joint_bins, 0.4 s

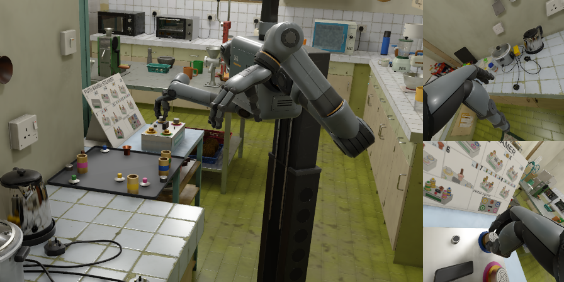R joints -29 16 44 110 13 -65 33, 209 -687 110, 3 -3 -100, 34 -94 4, 21, tips 17 28 123, 25 65 125, 6 66 124, -14 42 57. L joints -13 63 55 131 81 -102 16, 381 472 458, 0 0 -100, -100 0 0, 96, tips 17 13 122, 29 -106 123, 6 -107 125, -18 -107 121. Torso joints 799. Base. Camera 879 1476 791, -38 -87 -33, -92 38 5

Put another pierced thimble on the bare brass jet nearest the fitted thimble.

128 128 128 127 128 129 128 63 127 113 132 129 137 130 128 135 130 128 128 128 128 128 128 128 128 128 128 255 128 128 128 128 128 128 128 128 128 128 128 128 128 128 128 128
